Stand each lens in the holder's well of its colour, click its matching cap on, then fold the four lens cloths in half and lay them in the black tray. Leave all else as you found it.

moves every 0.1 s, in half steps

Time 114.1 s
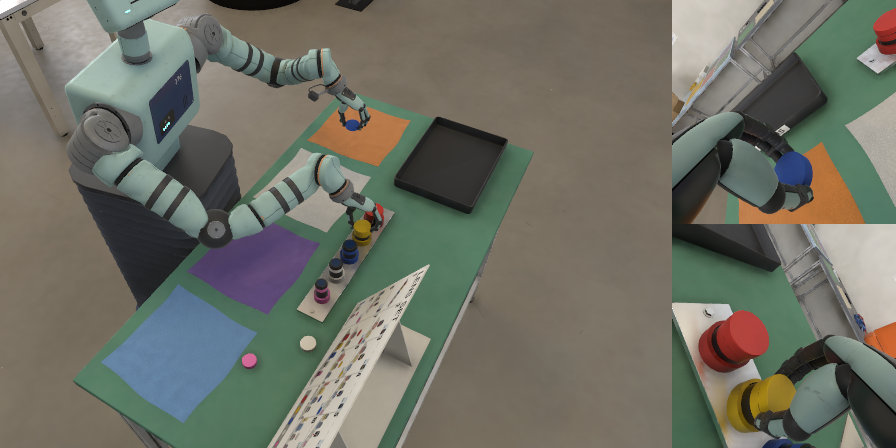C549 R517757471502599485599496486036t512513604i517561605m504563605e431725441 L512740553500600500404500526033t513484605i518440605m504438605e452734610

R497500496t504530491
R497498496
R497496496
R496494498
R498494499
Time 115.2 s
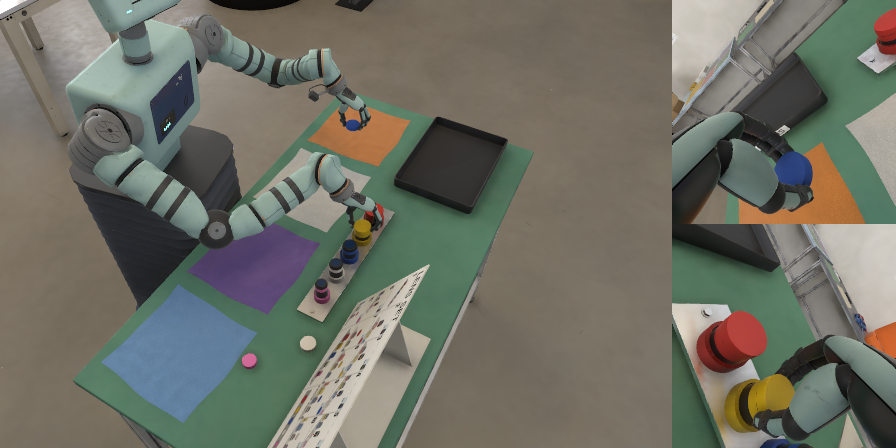C549 R517757471502599485599496486036t514513604i517561605m504562605e431725440 L512740552500600500404500526033t513484605i518440605m504438605e452734610

hold
R498500499t501523495i500485496m500492498
Rt500508499i500495499m500497499
Rt500499500i500501500m500501500
Rt500499500
Rt500499500i499502500m500502500
Rt500498500i500502500m500502500
Rt500495500i500506500m500506500
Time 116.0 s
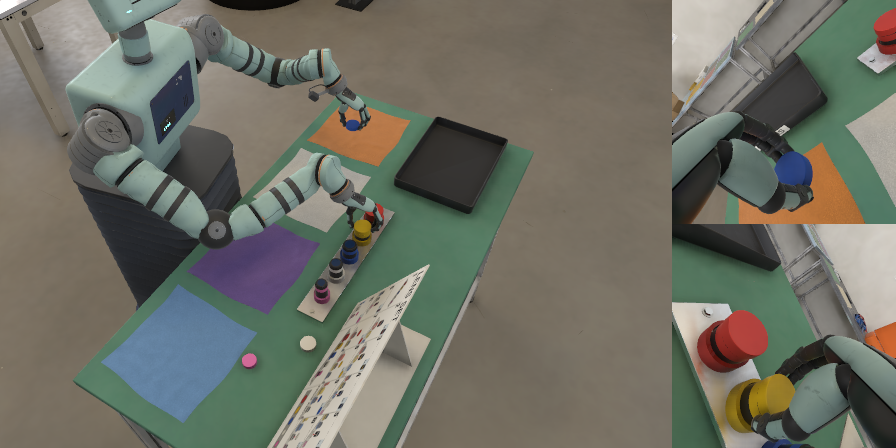C549 R518757471502599485599496486041t513510604i517564605m503565605e431725441 L512740552500600500404500526033t513484605i518440605m504438605e452734610

Rt500490500i500512500m500511501
Ri500512500m500511500
Rt499495500m500507500
hold
hold
hold
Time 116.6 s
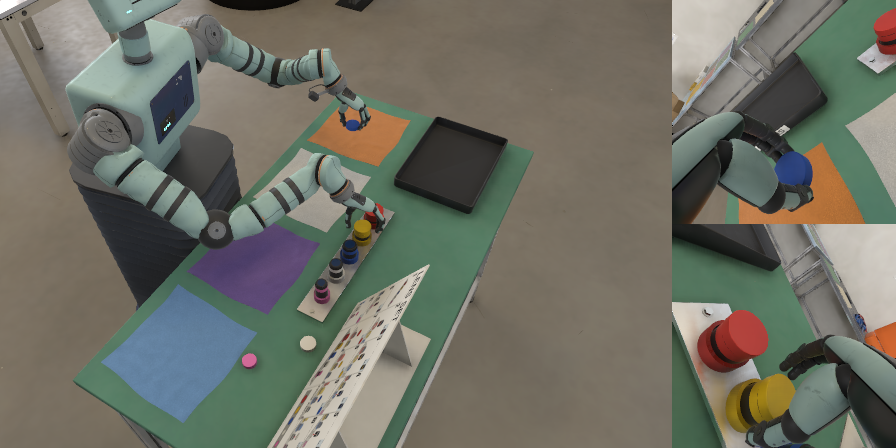C549 R518757471502599485599496486062t513501604i518577605m503576605e431725440 L512740552500600500404500526033t513484605i518440605m504438605e452734610

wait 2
R496492500
R496488498
R496480498e506488496 L497496492500502500500
R498472499e507486495 L496498480
R498466499 L495498464500506500500
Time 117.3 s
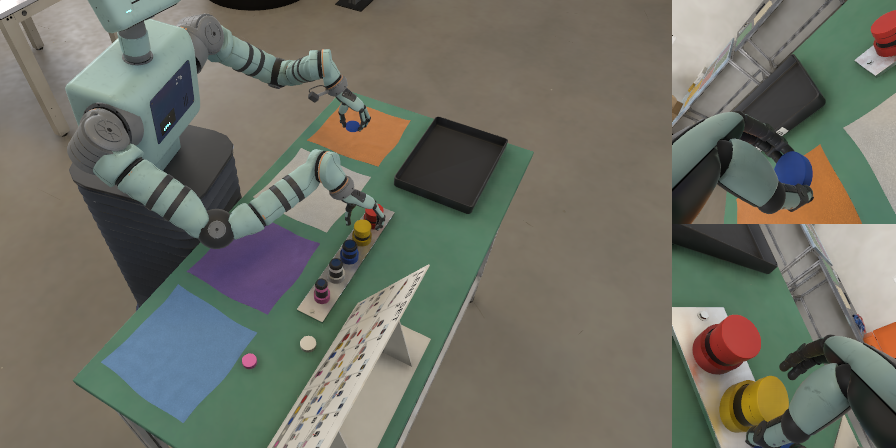C549 R518753471502599485599496486062t513501604i518577605m503576605e432723440 L512740551500600500404500527033t513484605i518440605m504438605e453734609

R495464496 L495498451501510498500
R489466486 L495500437501512498500
R483470476502500501500t500501500i500499500 L493502428498512499500
R473480460504498500500 L493500423498512499500t502476493i499515496m500507498
R464486447504498500500 L493500423498514499500t502474492i499516496m500508498
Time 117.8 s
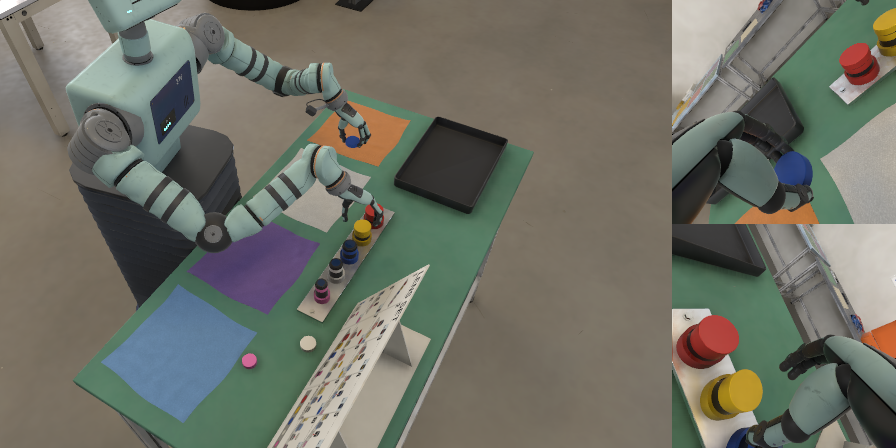C549 R514746465502599487599496487062t513502604i518576605m503576605e430723435 L511741533500600500407500537033t513484605i518440605m504438605e458735598

R460490436504498500500t500501500 L492500425498514499500t502476493i499515496m500507498
R459494433505498503500t500502500i500499500m500499500 L492502425499514497500t502474492i499517495m500508497
R458494435505498503500t500501500 L492502425501514498500t502472491i499519495m500510497
R456494434504498500500t500501500 L494500426500512500500t502471490i499520494
R456494434504498500500e452496448 L494500426498512499500
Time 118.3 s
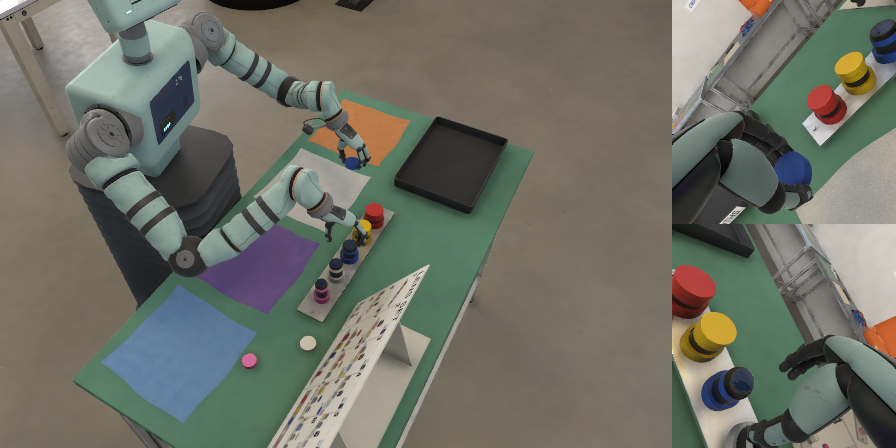C549 R504745447502600491599497489060t513503604i518575605m503576605e418726421 L511743512501600500413500549032t513483604i518439605m503438605e463734584

R456494434505498503500m500499500 L494500426498514499500t502471490
R458494435505498503500 L494500426498514499500
R458496435505498503500t500501500i500499500 L493502428498514499500
R458494435506496501500 L493502428496514498500
R460494436t500502500 L495502429497514496500
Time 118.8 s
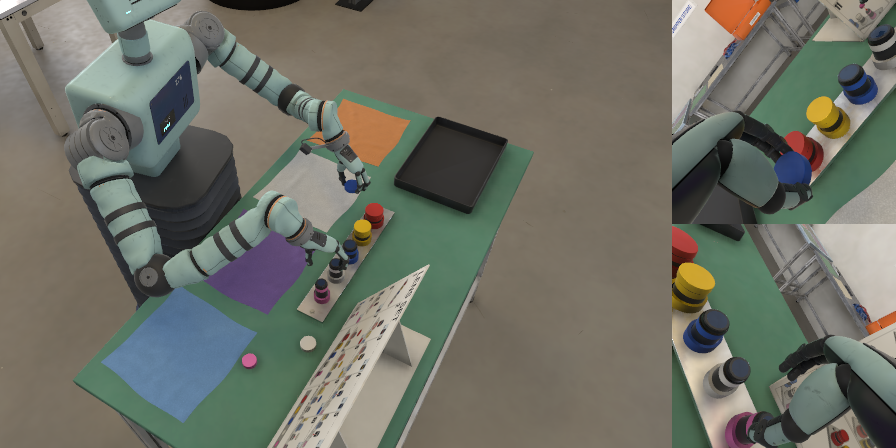C549 R493744429501600497600499491058t513504604i518575605m503575605e403724408 L510744491501600499420501560032t513483604i517439605m503438605e466730569

R464494442504498502500t500501500 L495500429499514497500
R469494454505498503500 L495500429498512499500
R477496469 L493502428498512499500
R486496482 L495502429498514499500e516458454
R495496493 L495500429498514499500e524444460
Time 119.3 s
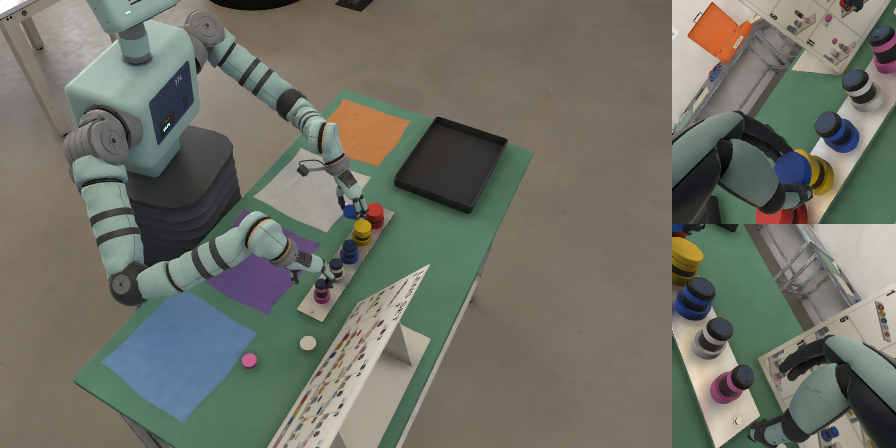C549 R486744417500600500600500493057t513504604i518574605m503575605e394722402 L509745470502600500428502570032t513483604i517439605m503438605e469723555

L497500432498512499500e513450455
L497502438496512498500e499466451
L496504449496510498500
L496508467497506501500
L498510481497504501500
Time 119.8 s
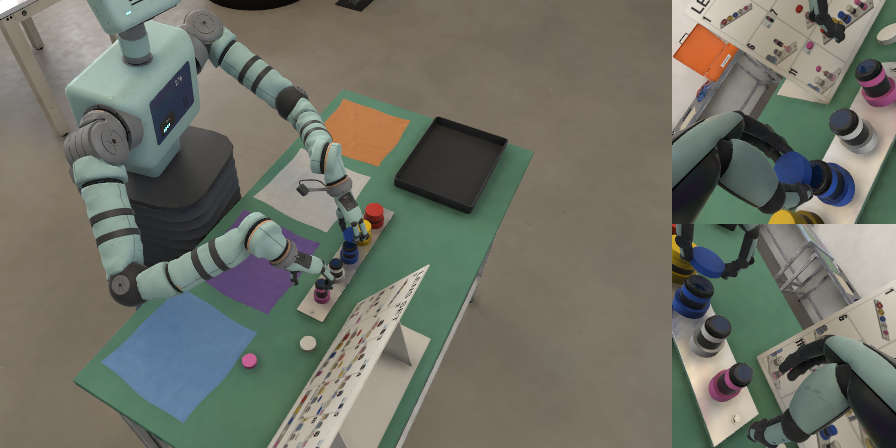C549 R486744417500600500600500493057t513504604i518574605m503575605e394722402 L509747455502600499435502576032t513483604i517439605m503438605e469714543

R498496504 L499514493t500474492i500518495
L497516501t500480494i500514496m501508498
L498514504
L498512504t501479495
L498508504
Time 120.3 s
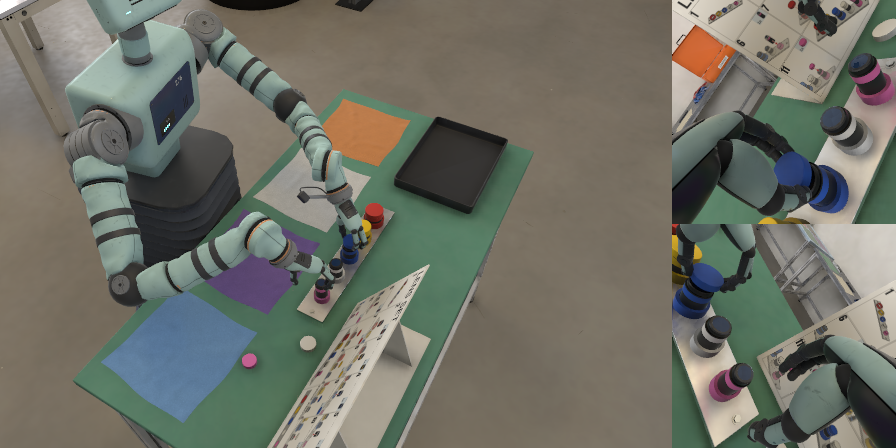C549 R486744417500600500600500493057t513504604i518574605m503575605e394722402 L509752453502600498436503577033t512484604i518440605m504438605e468715542

L498502504
hold
L498498504
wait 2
L499496502t503478494i499513497m500507498
hold
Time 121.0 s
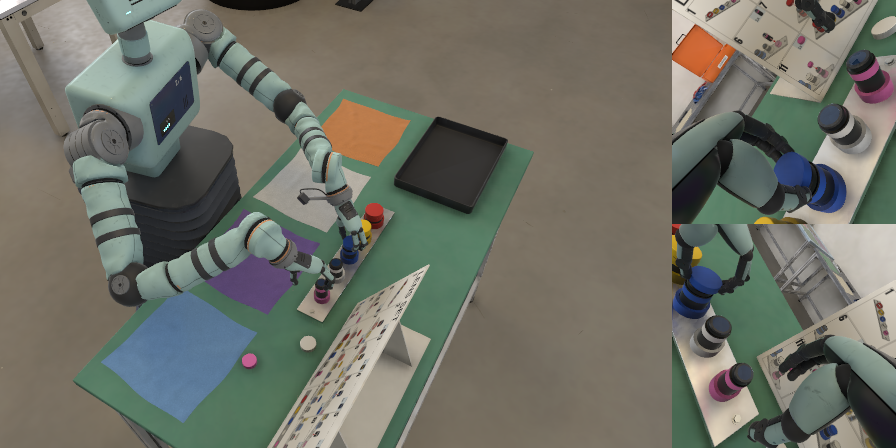C549 R486744417500600500600500493057t513504604i518574605m503575605e394722402 L509753453502600498436503577033t512484604i518440605m504438605e468715542

R500496504
hold
hold
R498496504
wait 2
R498500499500502500500 L496496505
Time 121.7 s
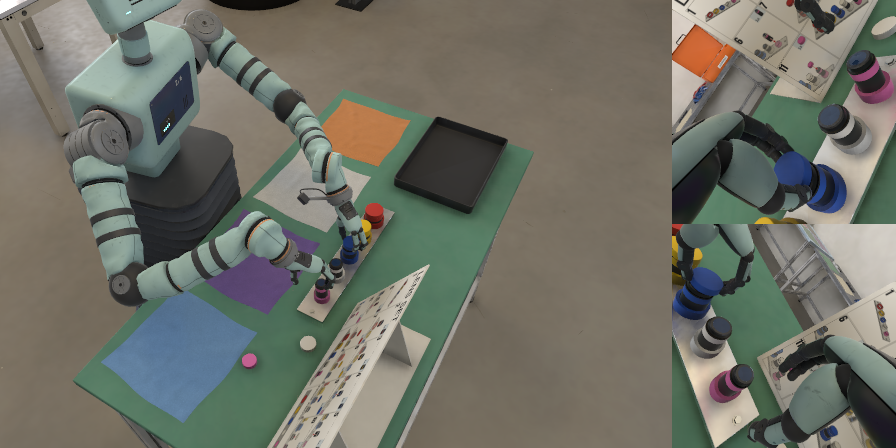C549 R486744417500600500600500493057t513504604i518574605m503575605e394722402 L509753453502600498436503577033t513484604i518439605m504438605e468715542

R497502492500504500500m500499500
R495508482500508500500 L495498506
R492514471500512500500i500499500
R492518463500516500500
R491520458500518500500t500501500 L496498503
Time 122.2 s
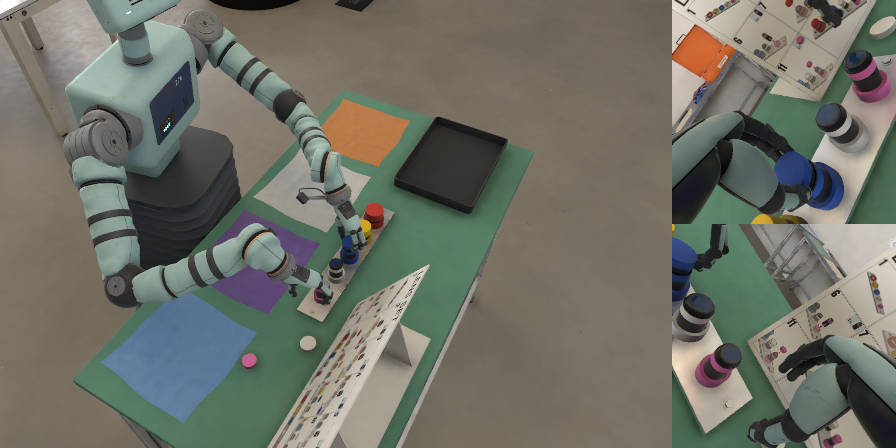C549 R485748409500600501598500482057t513504604i518574605m503574605e392723401 L508753454502600498436503577033t513484604i518439605m504438605e468716543

R491522455498518499500
R491524455498518499500 L498498504t503479495m500508498
R491522458498516499500m500499500 L498500504
R494522462500514500500
R497522470500510500500 L499500502
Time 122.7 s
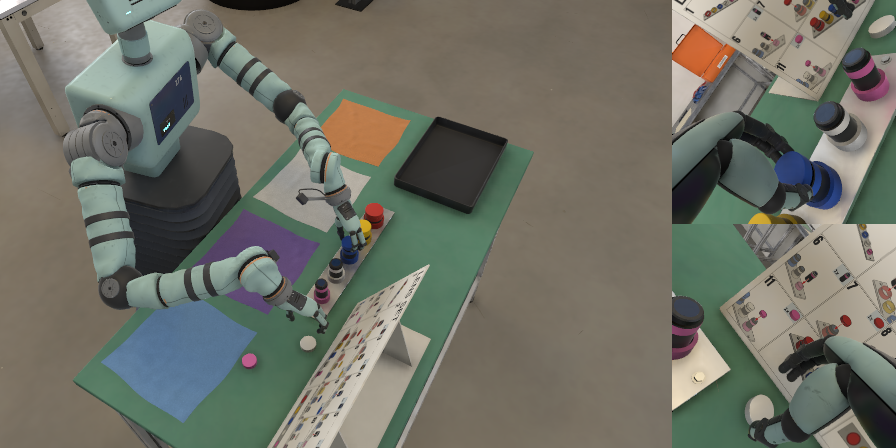C549 R484755397500600501595500467056t513505604i518574605m503573605e388724401 L508754454502600498436503577033t514484604i518439605m503438605e468716543

R501522476498506499500 L499500502
R503522484 L498500504
R503522490 L498502504
R500518496
R501514498 L499500502
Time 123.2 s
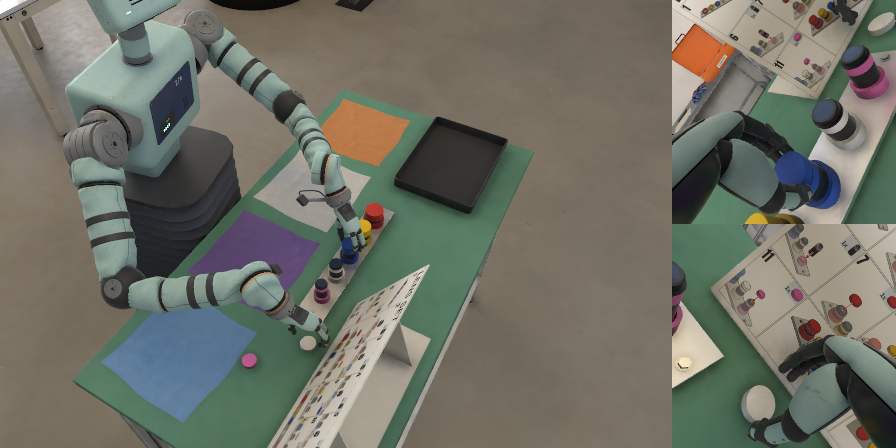C549 R484762393500600500594500466055t513505604i518574605m503573605e389726403 L508755454502600498436503577033t514484604i518439605m503438605e467717543

R500510500
R499504502 L498500504
R498500504 Lt501476493i499516495m501508497
Lt502473492i499518495m501509497
Lt502470490i499520494m501510497
R499496502
hold
L498500504
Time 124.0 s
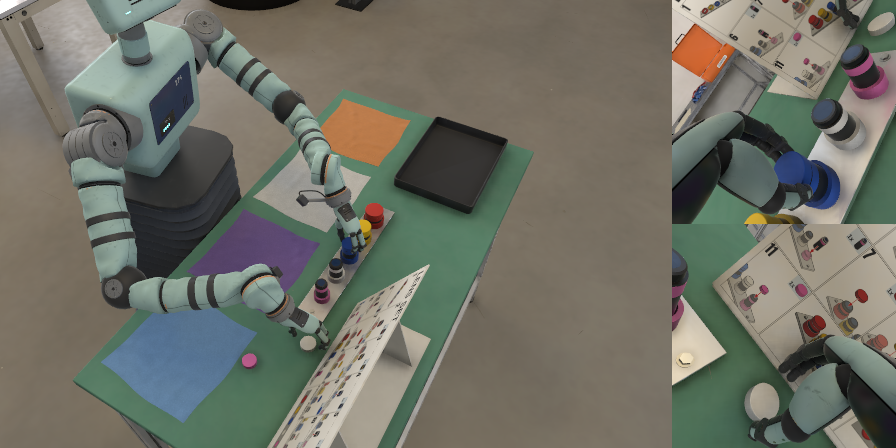C549 R484764393500600500594500466055t513505604i518574605m503573605e389727403 L508755454502600498436503577032t514483604i518440605m504438605e467717543

L498502504
L498504504
L498506504
L499508502
L499510502502500501500
L500510504
L500510504
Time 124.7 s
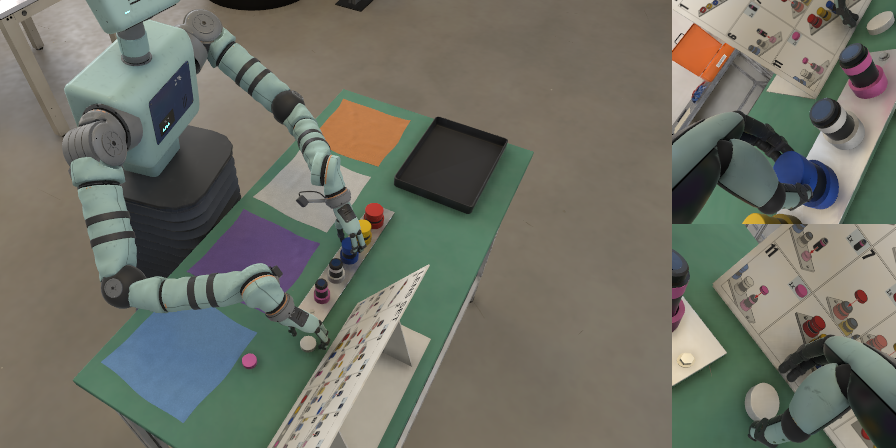C549 R484764393500600500594500466055t513505604i518574605m503573605e389727403 L508756454502600498436503577032t513483604i518440605m504438605e467717542

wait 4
L498508504
L498504504
L500500504
L500498504
L498496504
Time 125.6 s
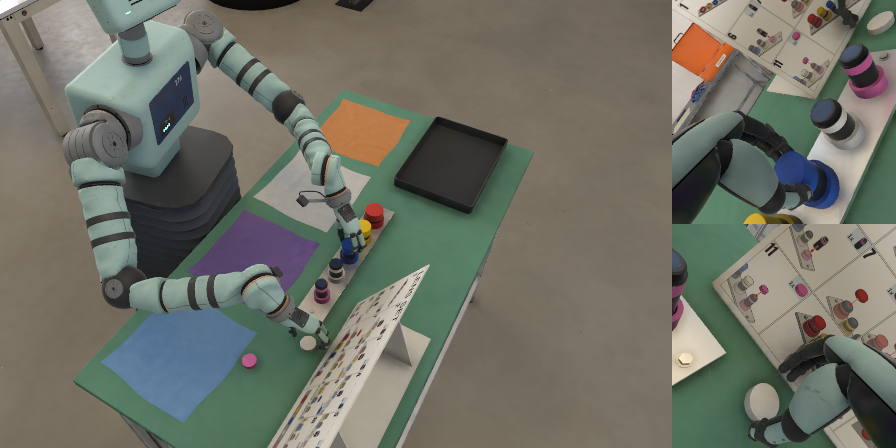C549 R485764393500600500594500466055t513505604i518574605m503573605e389727403 L508755454502600499436502577032t513483604i518440605m504438605e467717542

L498494504
Lt501474492i499518495m500509497
L498494504t500479495i499514497m500508498
hold
hold
hold
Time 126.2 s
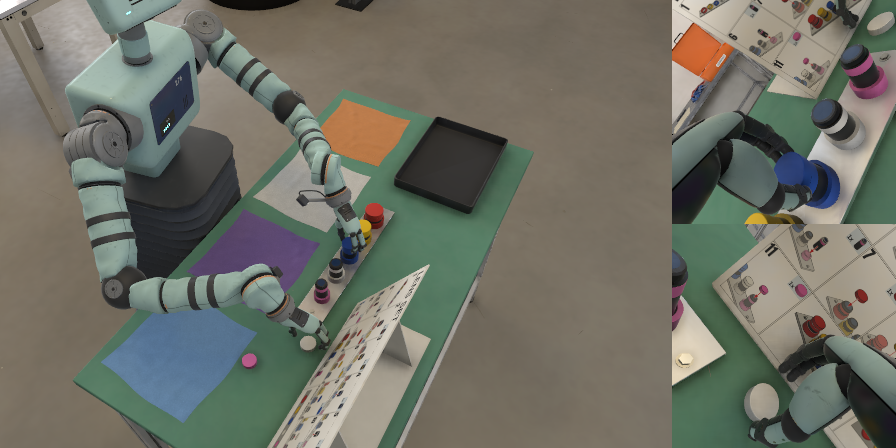C549 R484764393500600500594500466055t513505604i518574605m503573605e389727403 L508755454502600499436502577033t512484604i517440606m504438605e467717542

hold
hold
L499496506
hold
hold
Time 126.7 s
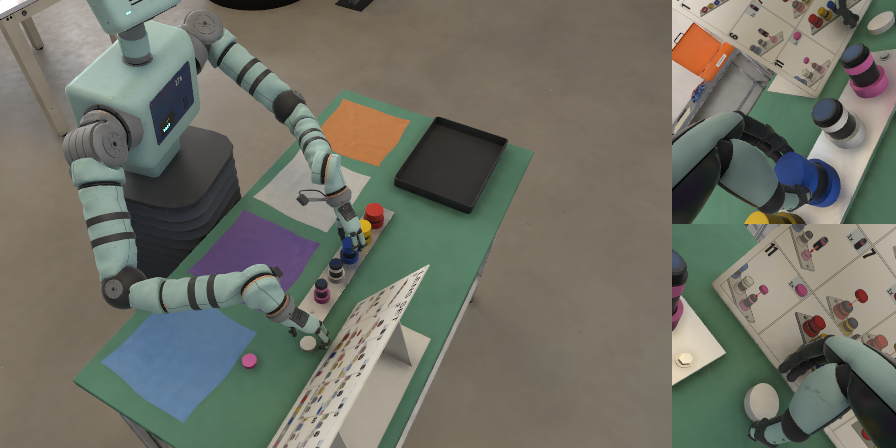C549 R484764393500600500594500466055t513505604i518574605m503573605e389727403 L508755454502600499436502577033t512484605i517440606m504438605e467717543

hold
R498498504 Lt503478494
R498502504t500501500i500499500 L499500502
R497506501m500499500 L497502501
R497510501t500503500i500497500m500498500 Lt501484496i499511497m500506498
R498514504t500507500i500496500 Lt500495499i500504499m500502499
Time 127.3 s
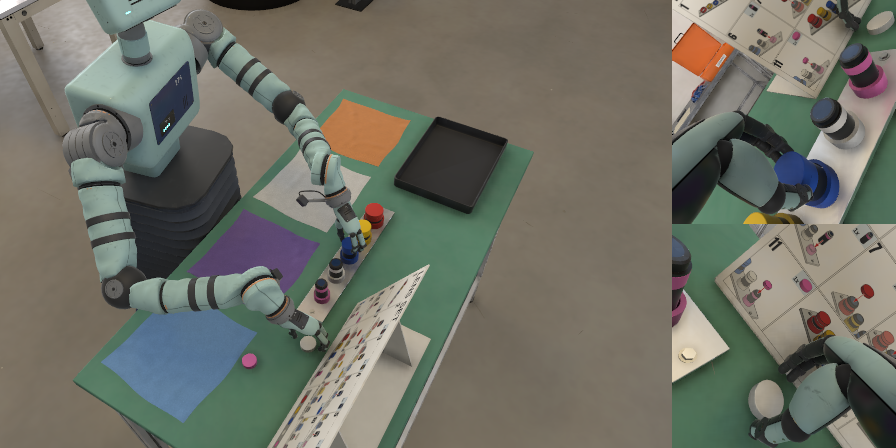C549 R484766393500600500594500466053t513507604i518572605m503572605e388728404 L508755454502600499436503577033t513484604i517439606m503438605e467717543

R499514502t500502500i500498500m500498500 Lt499501500i500499500m500499500
R499510502t500505500i500497500m500498500 L498500504t499501500i500499500m500498500
R499504502t500502500i500497500m500497500 Lt500502500i500498500m500498500
Rt500504500i500495500m500495500 L498496504t500502500i500498500m500497500
R498498504t500504500i500495500m500495500 L498490504t500505500i500493500m500495500
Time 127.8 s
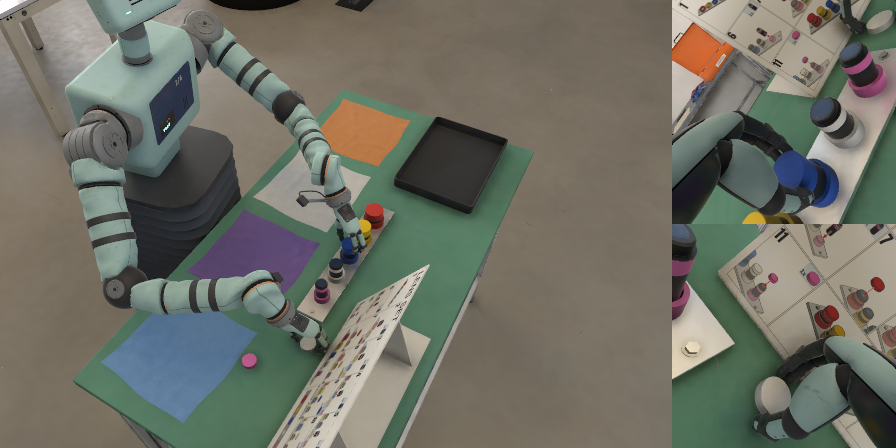C549 R484769393500600500594500466043t513512604i517567605m503568605e388729404 L508755454502600499436502577039t513487604i518436606m503435605e467717543

Ri500495500m500495500 L499480502t500510500i500488499m500490500
Rt500504500i500495500m500495500 L498472504i500489500
Rt500504500i500495500m500495500 L498466504t500506500i500494500
Rt500504500i500495500m500495500 L500464504500502500500
Rt500505500i500495500m500495500 L502466510500506500500
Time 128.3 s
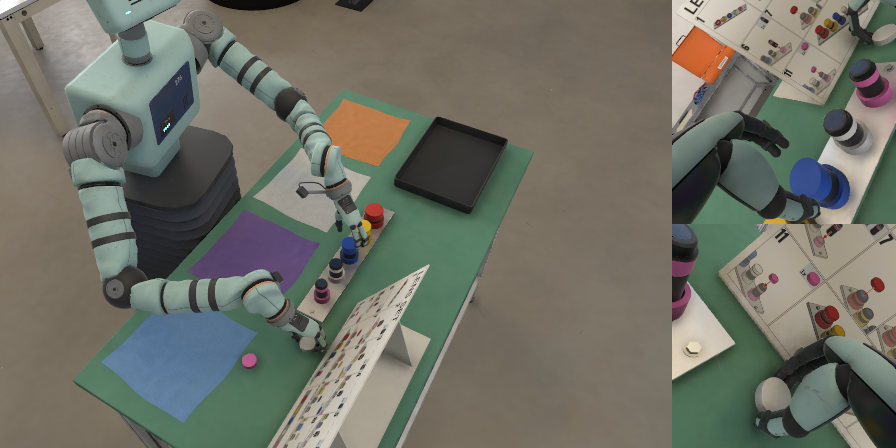C549 R484769393500600500594500466034t513514605i517561606m503561605e388729405 L508748455502600499437502578058t513496604i518425606m503426605e469715543

Ri500494500m500495500 L503470517500510500500
Rt500500499m500495500 L506476525500516500500
Rt500506499i500495499m500498499 L507484532500522500500
Rt501518496i500488497m500496498 L508488537501526503500
Rt502530492i500482494m500493497 L510490538501526503500
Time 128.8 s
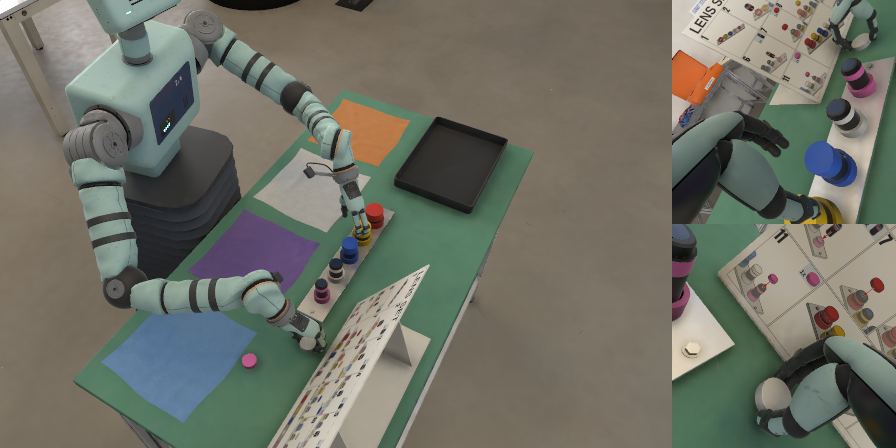C549 R484769393501600500594499466030t513516604i518559606m503559605e388729405 L510743462501600499453502588058t513496604i518425606m503425605e472714550

Rt503530491i499481494m500491497 L510490538502528501500
Rt503529490i499479493m501489496 L512490539502528501500
Rm501488496 L511490541502526501500
L510490538502526501500
L508492535501524503500
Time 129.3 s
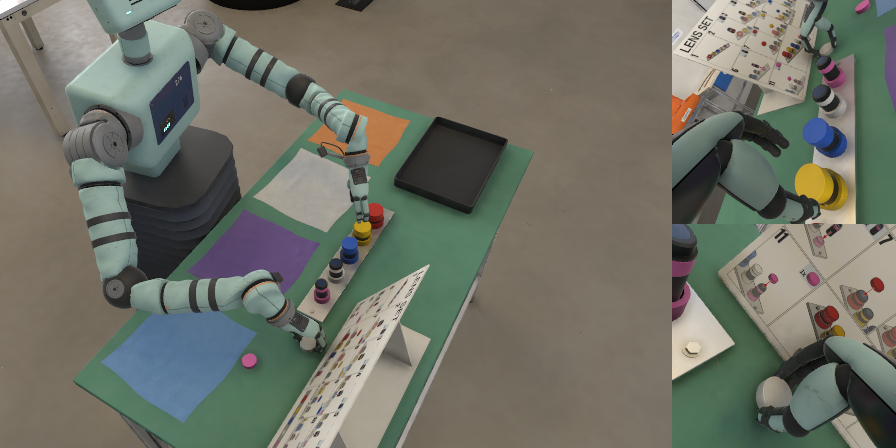C549 R484769393501600500594499466028t513518604i518559605m503559605e388729404 L513742472501600500477500597058t513496604i518425606m503425605e475714557

L507494530499520502500
L505494522500514500500
L502494514502510501500
L501496507
hold
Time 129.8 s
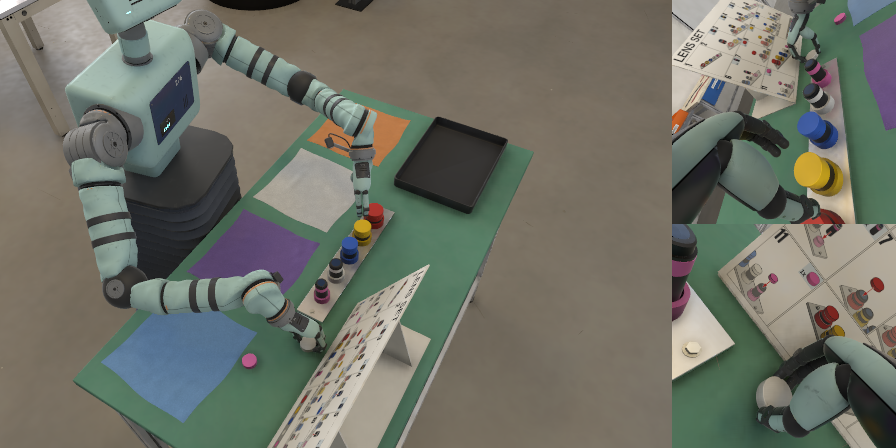C549 R484769393501600500594499466028t513518604i518559605m503559605e388729404 L514741476500600500487500599058t513496604i518425606m503425605e476713560

hold
R498494504
R498490504
R499480502
R499472502
R499464506e509494500
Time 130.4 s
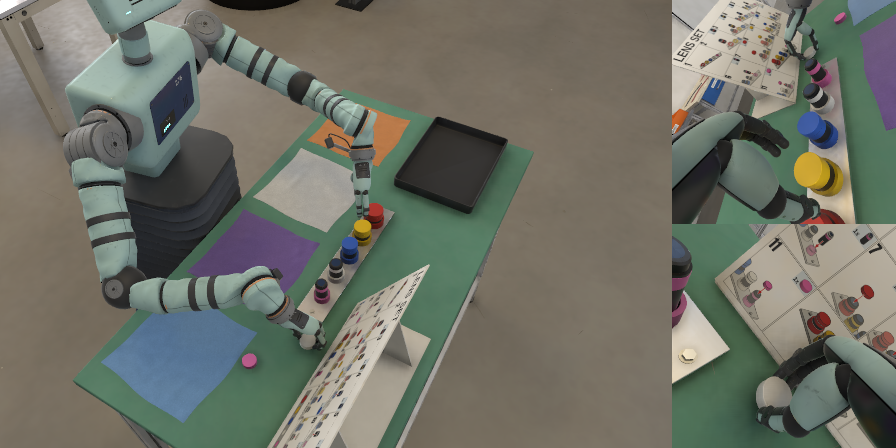C549 R484765393500600500594500466028t513518604i518559605m503559605e388728404 L514741476500600500487500599058t513496604i518425606m503425605e476713560

R501458512
R506454521
R509450527
R512446535
R513446542
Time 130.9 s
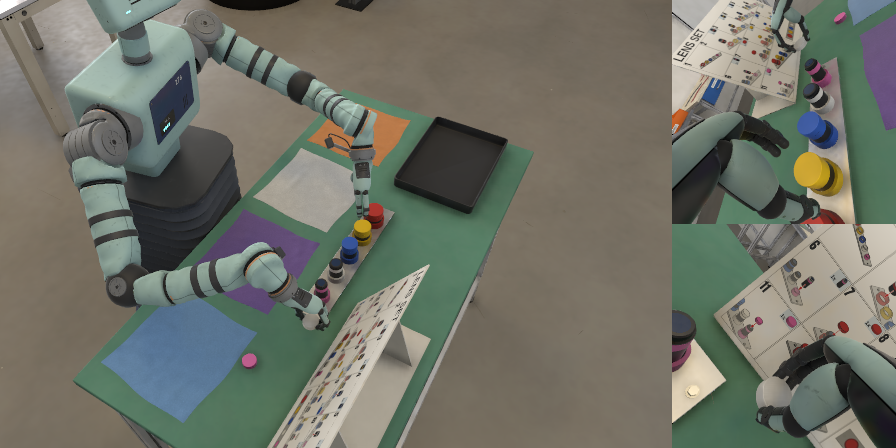C549 R487752400500600500594500466028t513518604i518559605m503559605e391725403 L514741476500600500487500599058t513496604i518425606m503425605e476713560

R515452547
R517460553500498500500
R520474563501496498500
R523486571501494498500
R526496575501494498500
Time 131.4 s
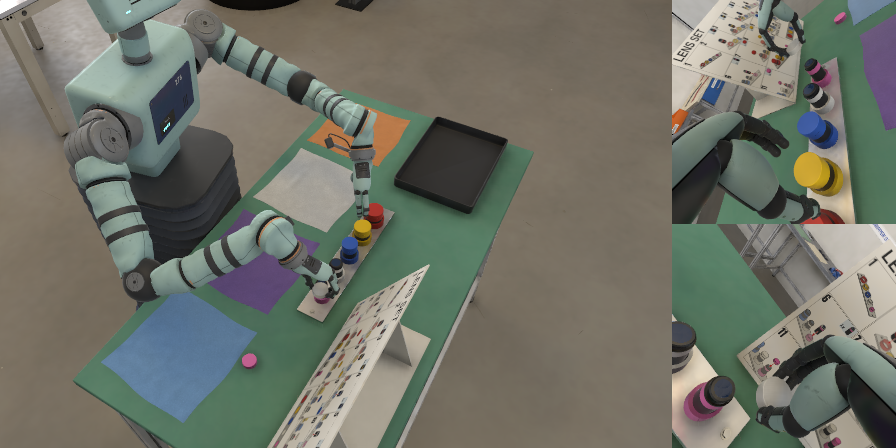C549 R492745416501600500595499469028t513518604i518559605m503559605e400724406 L514741476500600500487500599058t513496604i518425606m503425605e476713560

R527498578501494498500
R526500579502492496500t501529490
R525500577500492496500
R523502567499494497500
R518506555501496498500
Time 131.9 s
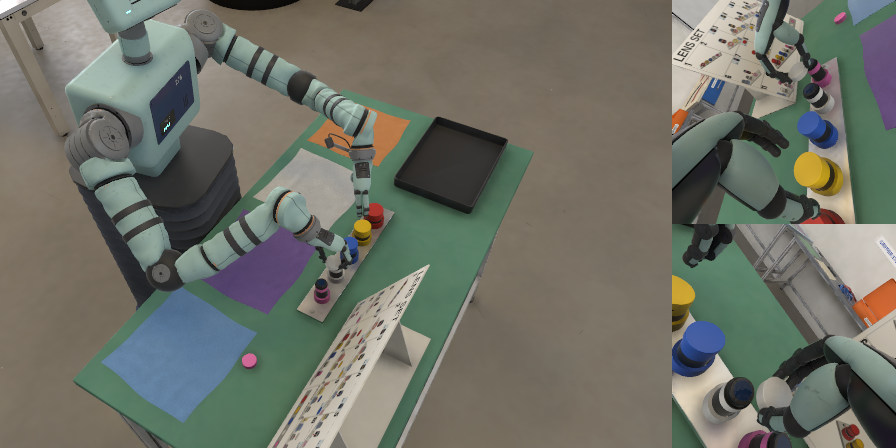C549 R499747436503600500597497474028t512518604i518558605m503559605e409727414 L514741476500600500487500599058t513496604i518425606m503425605e476713560

R511510537
R504512520501498498500
R500512509
R498512504
R497508501
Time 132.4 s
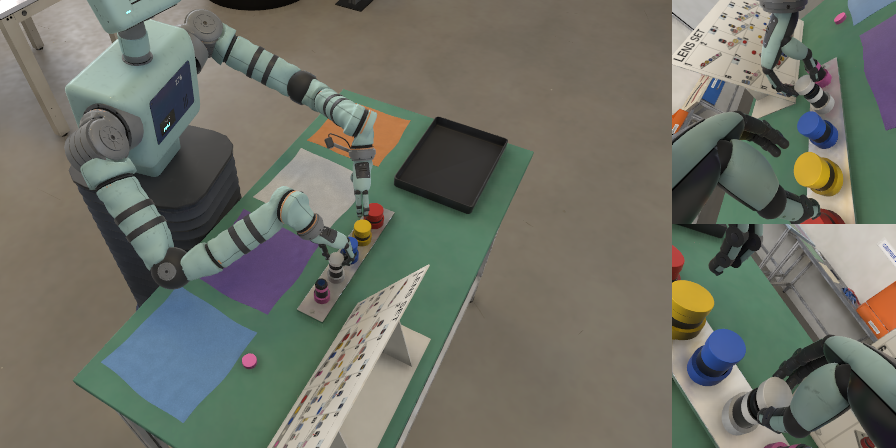C549 R500751440504600501597496476028t512518604i518558605m503559605e410729417 L514741476500600500487500599058t513496604i518425606m503425605e476713560

R497504501
Rt504529490
hold
hold
hold
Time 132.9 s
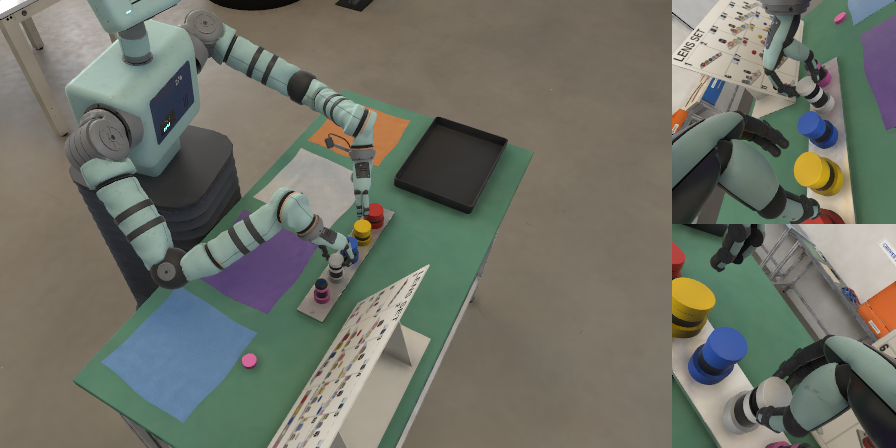C549 R500751440504600501597496476028t513518604i518558605m503559605e410730417 L514741476500600500486500599058t513496604i518425606m503425605e476713560

hold
hold
R496498503
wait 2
R499498502
hold
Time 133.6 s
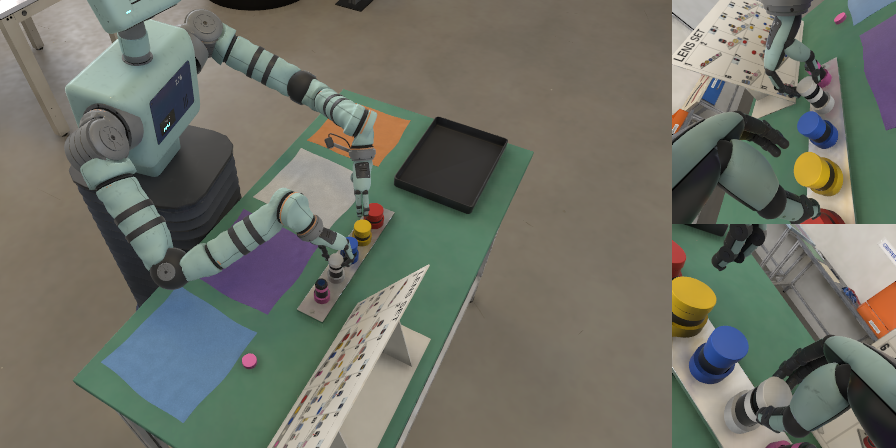C549 R500752440504600501597496475028t513518604i518558605m503559605e410730417 L514741476500600500487500599058t513496604i518425606m503425605e476713560

R499500502
hold
R497500501
R496502503
R498502504
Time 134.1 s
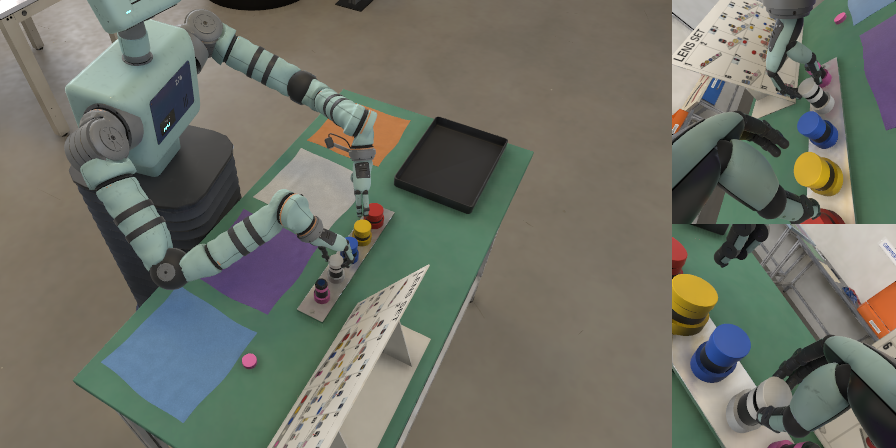C549 R500753440504600501597496475028t513518604i518558605m503559605e409730417 L514741476500600500487500599058t513496604i518425606m503425605e476713560

R499502502
hold
R497500501
R497500501
R499502502
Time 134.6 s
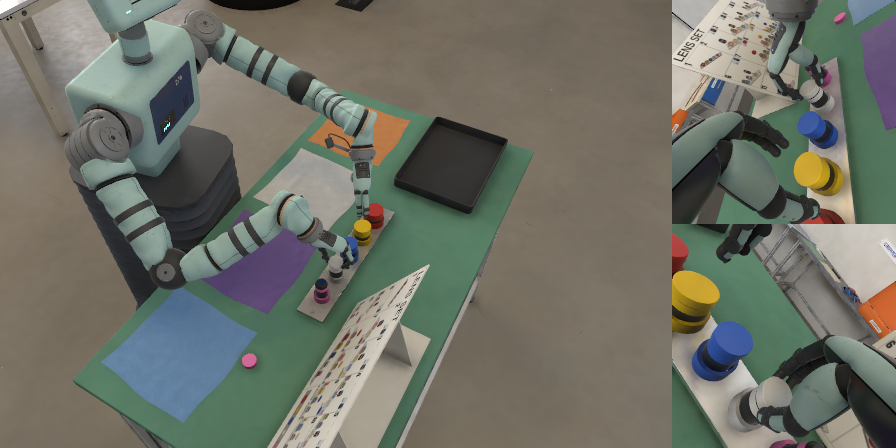C549 R500754440504600501597496475028t513518604i518558605m503559605e409731417 L514741476500600500487500599058t513496604i518425606m503425605e476713560

hold
hold
R499502502
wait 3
R499502502
R499506502
R499508502
R497510501
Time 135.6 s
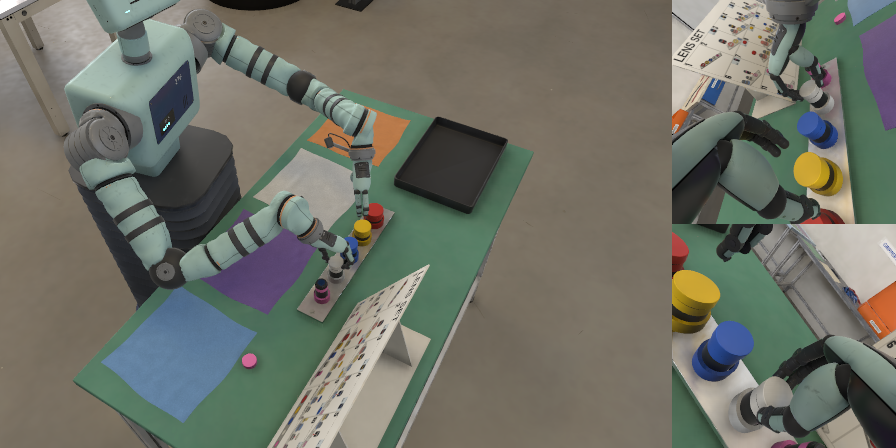C549 R500754440505600501597496475028t513518604i518558605m503559605e409731418 L514741476500600500487500599058t513496604i518425606m503425605e476713560

R497510501
R499510502
R499512502
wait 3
R497510501
R497508501
R499504502
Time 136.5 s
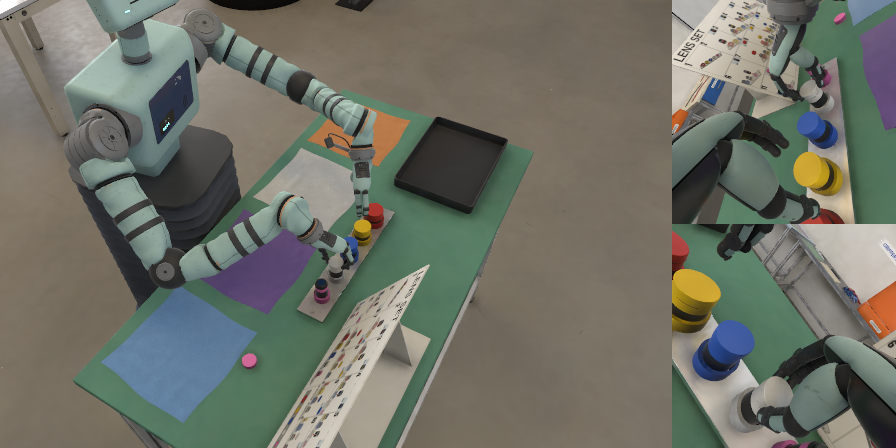C549 R500755440505600501597496476028t513518604i518558605m503558605e409731418 L514741476500600500487500599058t513496604i518425606m503425605e476713560

R499500502
R497498501
R497496501
R499494502
R499492502
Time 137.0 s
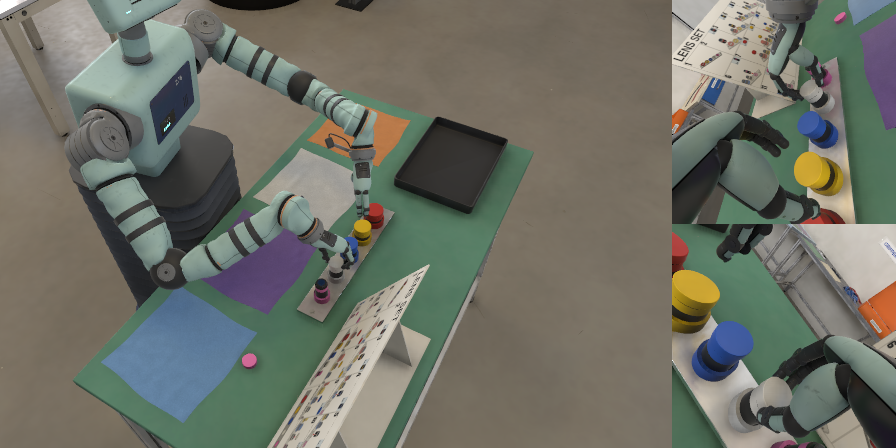C549 R500754440504600501597496475028t513518604i518558605m503559605e409731418 L514741476500600500486500599058t513496604i518425606m503425605e476713560

hold
hold
hold
R496498503
R497500501
R499502502
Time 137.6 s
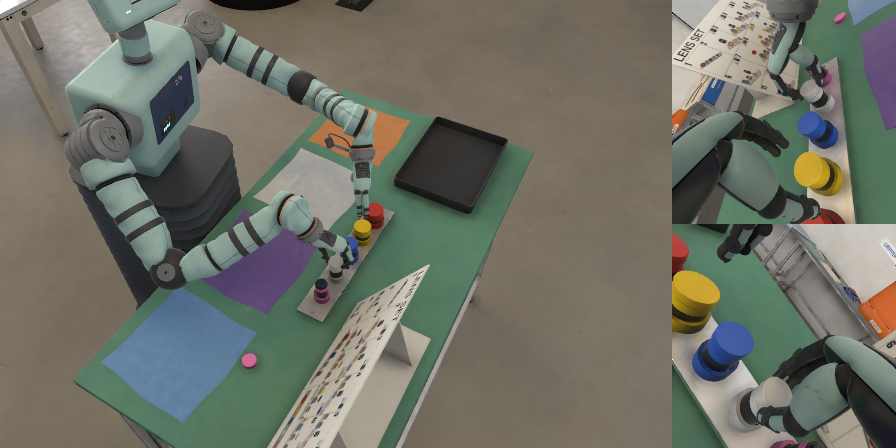C549 R500754440504600501597496475028t513518604i518558605m503559605e409731418 L514741476500600500486500599058t513496604i518425606m503425605e476713560

Rt502522494i498484495m501491497
Rt501508499i499495499m501497499
Rt500499500i500501500m500501500
R497500501t500499500i501501500
Rt500499500i501502500m500502500
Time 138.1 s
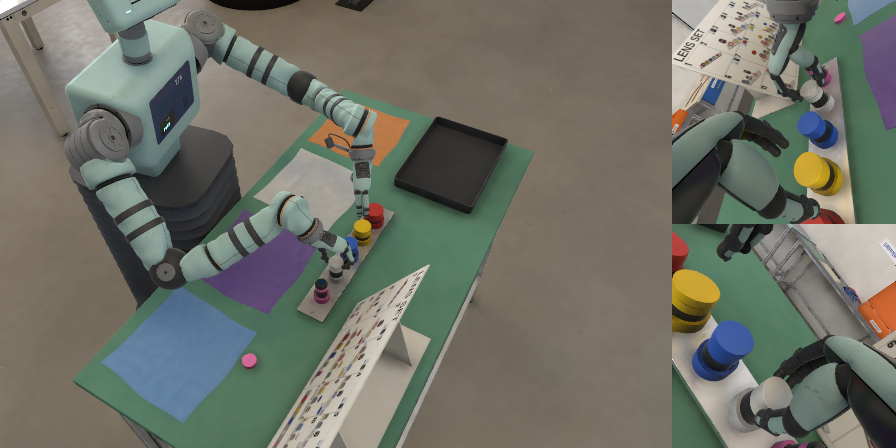C549 R500754440504600501597496475032t513515604i518560606m503560605e409731418 L514741476500600500487500599058t513496604i518425606m503425605e476713560

Rt500498500i500502500m500502500
Rt500495500i500506500m500506500
Rt500491500i499511500m500512500
Rt500491500i499510500
Rt500494500
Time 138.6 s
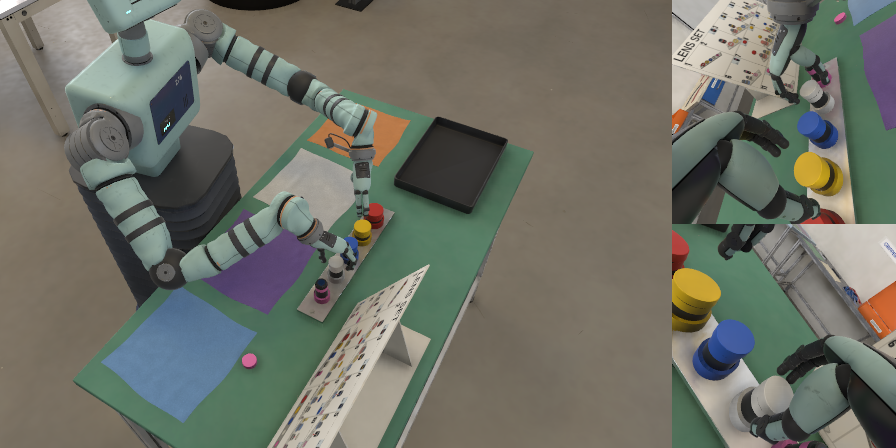C549 R500755440504600501597496475052t513507605i518571606m503572605e409731418 L514741476500600500487500599058t513496604i518425606m503425605e476713560

Rt500498500
hold
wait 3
R499492502m501500500
R499486502
R499478502
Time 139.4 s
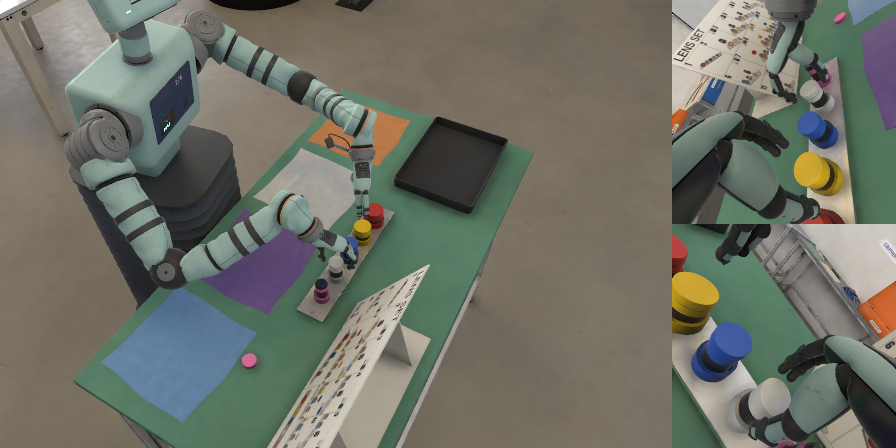C549 R500753440504600501597496475054t513506605i518572606m504573605e409731418 L514741476500600500487500599058t513496604i518425606m503425605e476713560

R497470501
R493466497
R486466491500502500500
R477472480502504501500
R466480464501506503500
